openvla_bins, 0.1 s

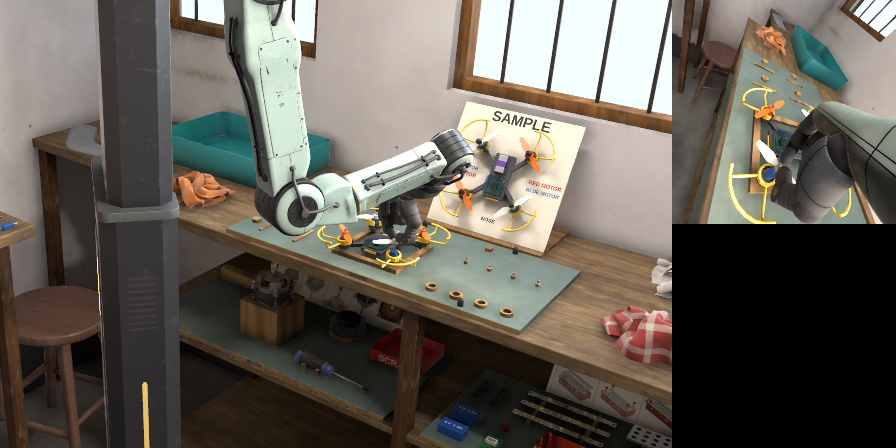R 127 34 1866, -5 92 39, -49 -37 79, 0, tips 22 43 130, 25 66 132, 8 53 78, -14 51 69. Base. Camera 838, 6 -92 -40

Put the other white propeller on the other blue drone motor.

128 130 129 128 128 128 1 128 128 128 128 128 128 128 128 128 128 128 128 128 128 128
